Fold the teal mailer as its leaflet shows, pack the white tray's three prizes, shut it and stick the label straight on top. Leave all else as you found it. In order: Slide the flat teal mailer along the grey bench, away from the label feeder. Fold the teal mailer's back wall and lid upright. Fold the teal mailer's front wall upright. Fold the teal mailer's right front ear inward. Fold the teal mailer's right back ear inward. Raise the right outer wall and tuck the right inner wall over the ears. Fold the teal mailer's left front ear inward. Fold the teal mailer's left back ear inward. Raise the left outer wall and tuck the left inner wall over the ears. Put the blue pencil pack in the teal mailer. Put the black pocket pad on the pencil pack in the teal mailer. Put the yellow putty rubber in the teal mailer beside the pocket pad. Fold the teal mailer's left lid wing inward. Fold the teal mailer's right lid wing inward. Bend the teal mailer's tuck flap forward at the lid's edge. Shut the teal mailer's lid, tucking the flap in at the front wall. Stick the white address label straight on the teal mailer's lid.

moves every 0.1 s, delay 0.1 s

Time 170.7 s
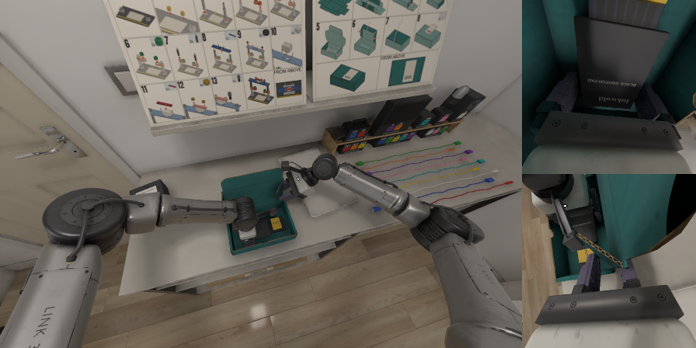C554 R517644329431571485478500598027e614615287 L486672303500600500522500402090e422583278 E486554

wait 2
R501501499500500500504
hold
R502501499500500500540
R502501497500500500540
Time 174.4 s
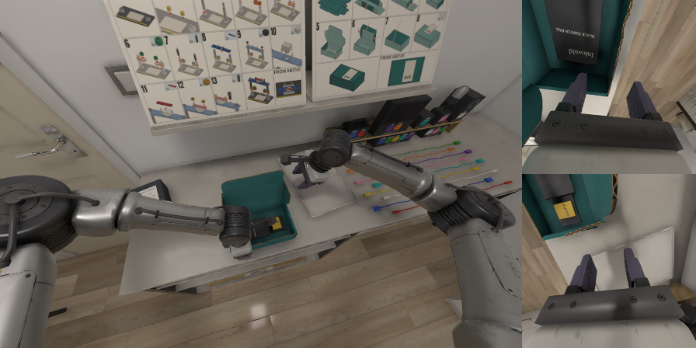C554 R532629335473595513478481596046e616599293 L484653286500600500526500403060e413568275 E486554

R493482507509501484500
R495489504506501490500
hold
L501501500
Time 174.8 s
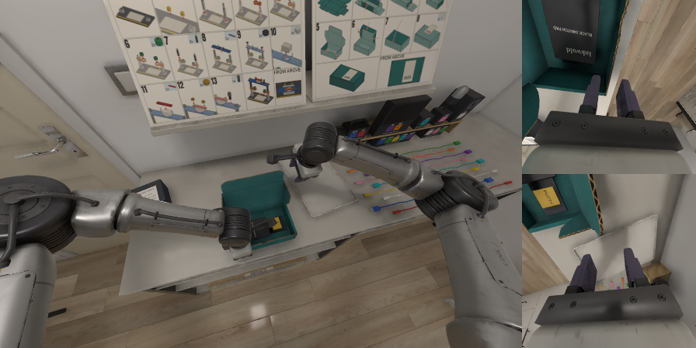C554 R529622337493597525475474593046e608594299 L484653286500600500526500403026e413568275 E486554

hold
R500500500
hold
hold
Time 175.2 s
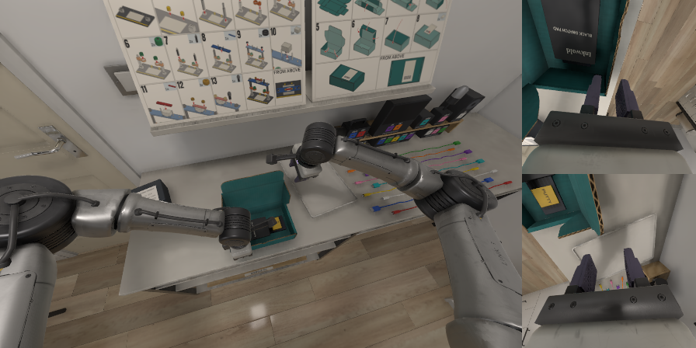C554 R529622337493596525475474593046e608594299 L484653286500600500526500403026e413568275 E486554

hold
hold
R499500501
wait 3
R487500497 L500511499
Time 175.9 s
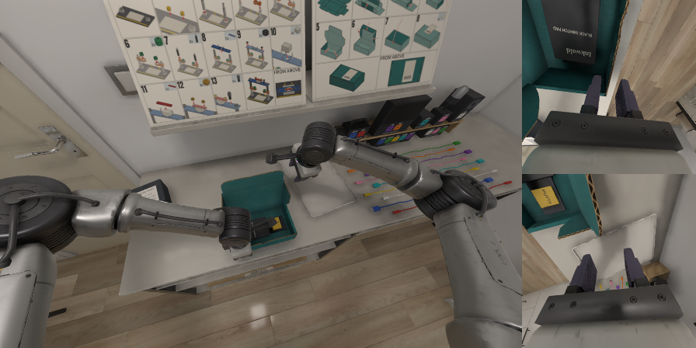C554 R529622337493597525475474593046e608594299 L484653286500600500526500403026e413568275 E486554

R474500493 L500521499
R465500490 L499525499
R467501490500500500474 L499522500
R474503488 L500520500e504512502
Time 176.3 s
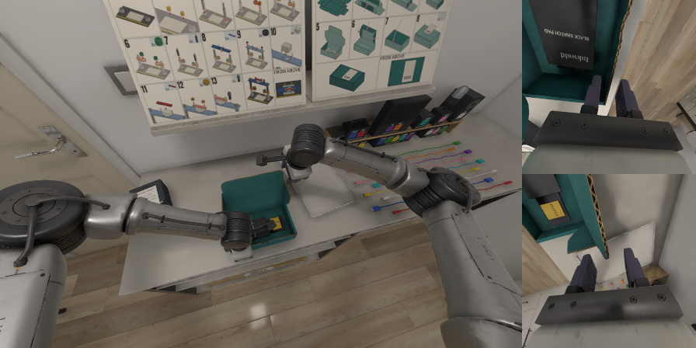C554 R520622335493597525475474593046e601595302 L484660286500600500526500403026e414573276 E486554

R482504486 L500518500e505509502
R491503490e494501502 L500512500e503506502
R497501496e498497501
hold
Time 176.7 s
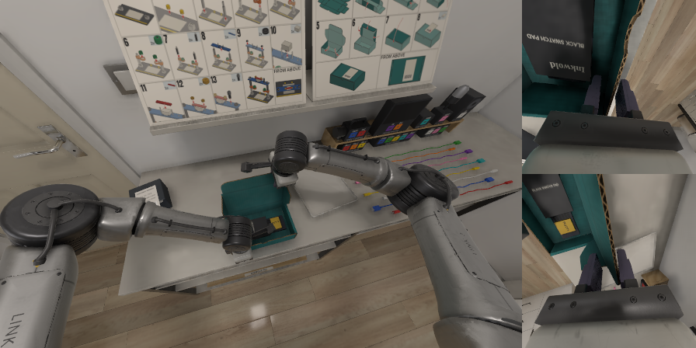C554 R512622330493597525475474593023e594596305 L484667285500600500526500403026e416576276 E486554

R500501500500500500480 L500500501500500500474
hold
L500500500
hold
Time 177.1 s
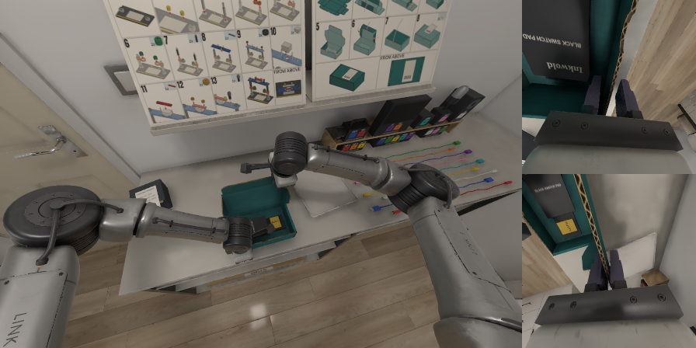C554 R512623330493597525475474593004e594596305 L484667286500600500526500403026e416577276 E486554

hold
hold
hold
hold
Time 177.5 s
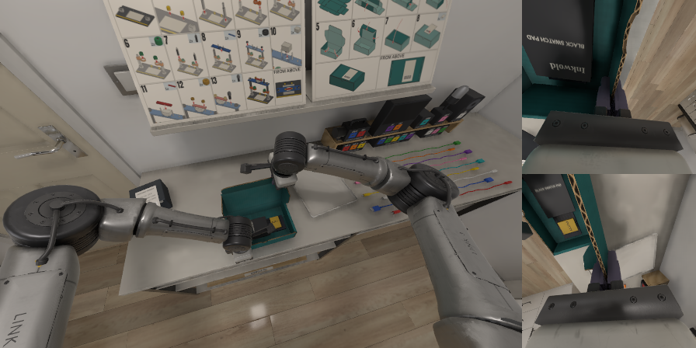C554 R512623330493597524474475593003e594596305 L484667286500600500526500403003e416577276 E486554

R500499501502500501500
R500501503509500503500
R499502504516500505500
R499503505520500505500
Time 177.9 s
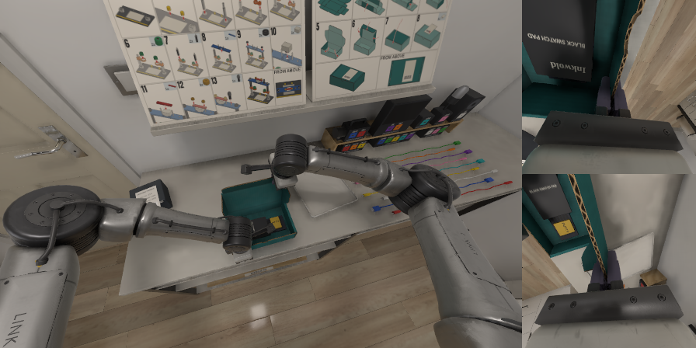C554 R512623330492595531475468591003e594596305 L484667286500600500527500404003e416577276 E486554

R499504505520500506500
R499504505521500506500
R499505505521500505500
R498505505520500505500
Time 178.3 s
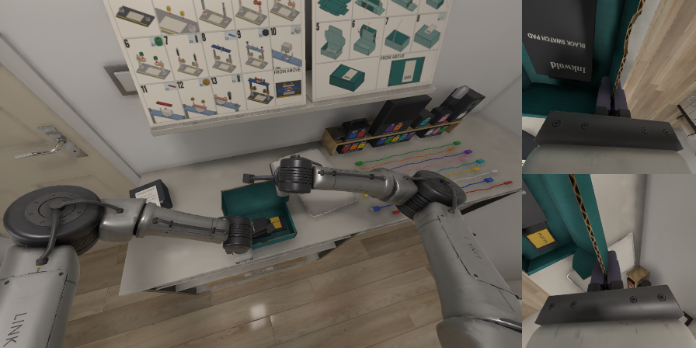C554 R511624332485581556479442578003e599599302 L484667286500600500527500404003e416577276 E486554

R498506505519500505500
R498506505520500505500
R499506504520500505500
R499507504519500505500
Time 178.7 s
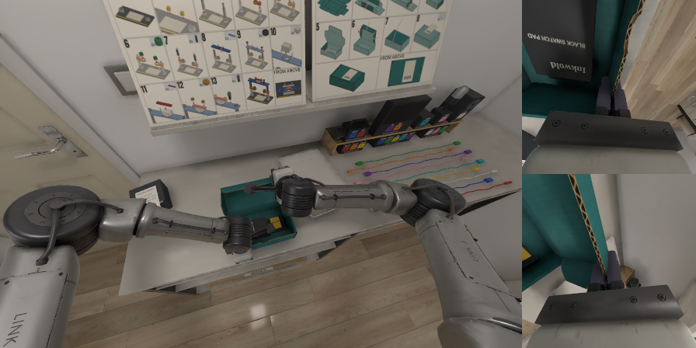C554 R511625334479561577484421559003e602603299 L484667286500600500526500404003e416577276 E486554

R499507505519500505500
R498508505519500505500
R499508504518500504500
R499506502511500502500
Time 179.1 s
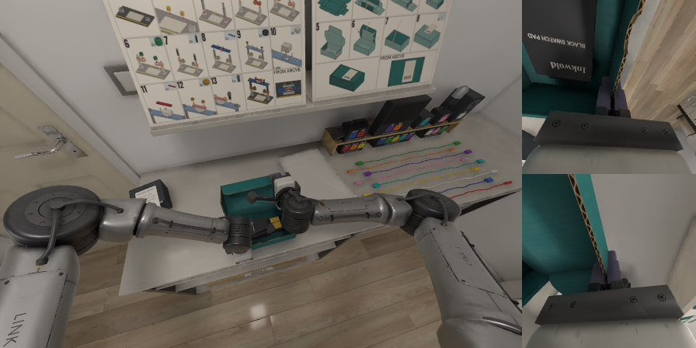C554 R510626337476535590491406534003e603610296 L484667286500600500527500404003e416577276 E486554

R500505500
hold
R500504499499500499532
hold
hold
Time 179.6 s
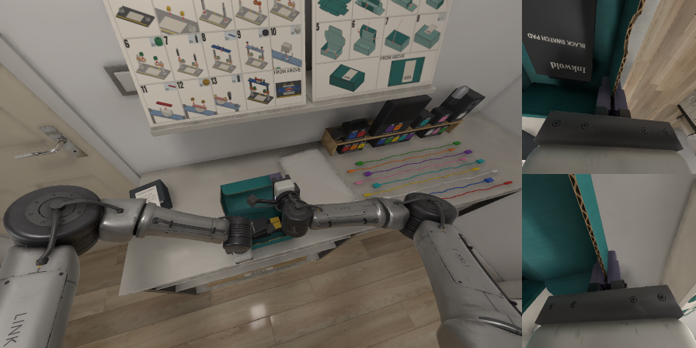C554 R510627337475529593493404528003e604613295 L484667286500600500527500404003e416577276 E486554

hold
R500503499500500500500
hold
hold
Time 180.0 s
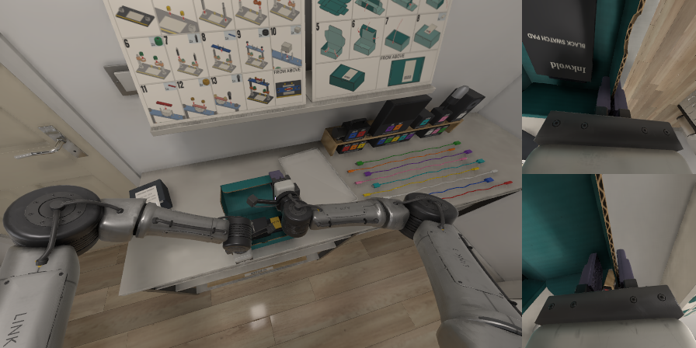C554 R510627337475529592492404528031e604613295 L484667286500600500526500404003e416577276 E486554

hold
R500501498499500499505e500496502
R503495489495500498500
R506488480490500497500
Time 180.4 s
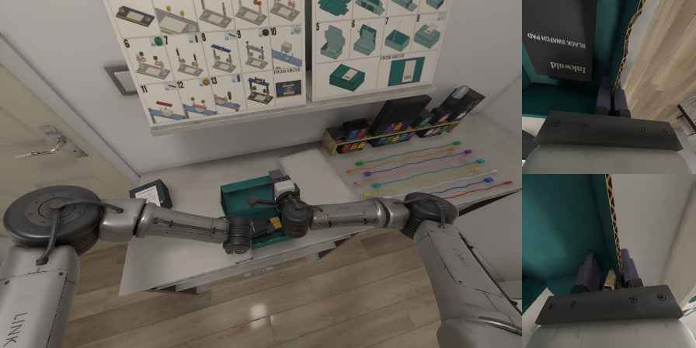C554 R510627336475530592492405529035e604612295 L484667286500600500526500404003e416577276 E486554

R507484474488500497500
R507483473487500497500
R507483473487500496500
R506482475487500496500
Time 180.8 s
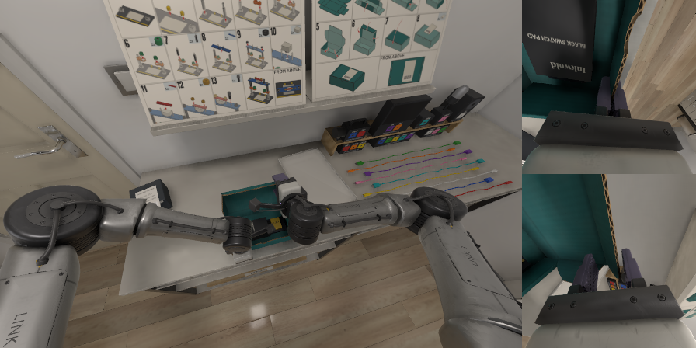C554 R513621326476546586488411544040e605608296 L484667286500600500526500403003e416577276 E486554

R499484485485500496500
R492484495483500495500
R488484502481501495500e479481516
R487484503480500495500
